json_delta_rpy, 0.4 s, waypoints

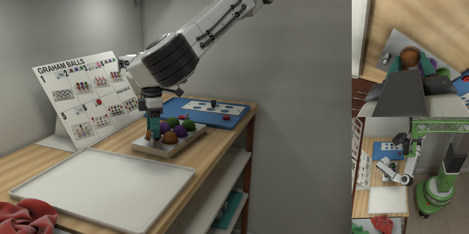R 623 53 49, 0 0 -100, 64 -77 0, 52. Base. Camera 128 958 448, 39 -86 -32, -91 -41 -1

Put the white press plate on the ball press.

{"arm": {"position": {"x": 0.2, "y": 0.1, "z": 7.4}, "rotation": {"roll": -0.2, "pitch": 0.2, "yaw": 0.0}, "grip": 0.67}, "base": {"forward": 0.1, "left": 0.0, "turn_left": 0.0}}
